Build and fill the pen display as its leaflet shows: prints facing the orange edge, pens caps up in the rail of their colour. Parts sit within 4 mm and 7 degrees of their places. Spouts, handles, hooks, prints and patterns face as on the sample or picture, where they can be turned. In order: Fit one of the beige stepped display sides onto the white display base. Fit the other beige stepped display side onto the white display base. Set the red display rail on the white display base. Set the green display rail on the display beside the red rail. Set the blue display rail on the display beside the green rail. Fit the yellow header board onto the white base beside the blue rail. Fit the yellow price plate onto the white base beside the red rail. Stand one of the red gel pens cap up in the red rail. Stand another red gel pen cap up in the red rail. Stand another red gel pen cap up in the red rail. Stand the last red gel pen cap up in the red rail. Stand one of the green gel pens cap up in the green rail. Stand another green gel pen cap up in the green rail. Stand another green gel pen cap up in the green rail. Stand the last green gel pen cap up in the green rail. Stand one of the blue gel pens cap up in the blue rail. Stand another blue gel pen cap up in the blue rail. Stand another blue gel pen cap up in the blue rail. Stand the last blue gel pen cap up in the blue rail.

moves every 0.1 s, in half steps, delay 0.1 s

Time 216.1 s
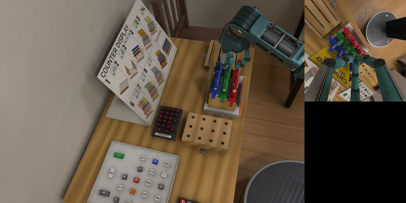C555 R549690413507600496514495401014t500484652i513508652m487507652e599643357

R501532514502502500500
R502530502
R500526498
R500516498
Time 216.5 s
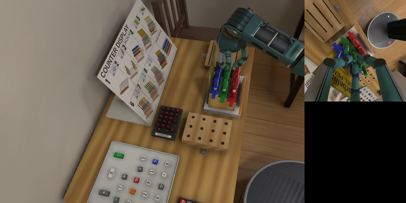C555 R549697418508600496512495401016t500483652i514508652m486508653e597642360

R500506500
hold
hold
hold
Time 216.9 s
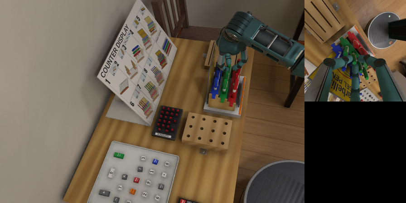C555 R549698418508600497512496401016t500483652i514508652m486508653e597642360

Rt500503500i498499500m503499500
R500502500t500505500i496498500m504497500
Rt500505500m505497500
R500500500t500502499i497498499m503498498
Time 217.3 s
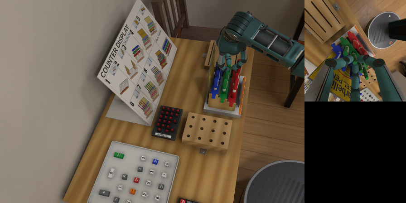C555 R549698418508600497512496401011t500486653i512507653m488507653e597642360

R500496500500498500500t500506496i492495495m509495494
R498494500500494500500t500511493i486492491m515491490
R498492500500488500500t500510495i488493493m513492492
R498496500500482500500t500507496i492495495m510494494
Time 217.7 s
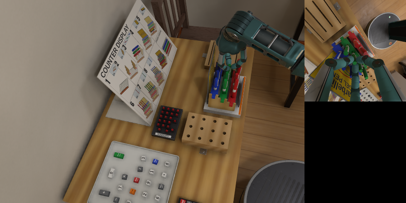C555 R549697418508600497515496401008t500487652i510506651m489506652e597642359

R498502500500486500500
R498506500
hold
hold
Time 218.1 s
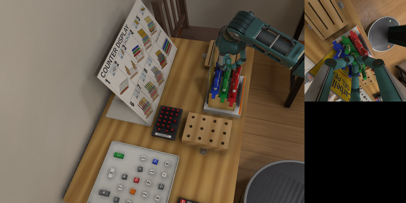C555 R549698418508600497523496403008t500487651i510506651m489506652e598642359

R500500500
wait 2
Rt500504498i496498498m505497497
R500498500t500499500i499500500m501500500
Ri501500500m499500500
Rt500499500i501501500m499501500
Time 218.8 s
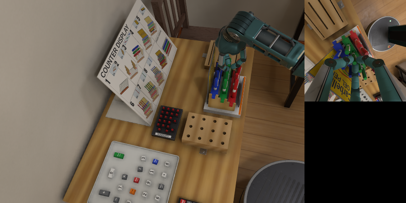C555 R549698418508600498523496403011t500485652i511506652m488507652e598642359

Rt500499500
R500498500
R500486500
R500470500
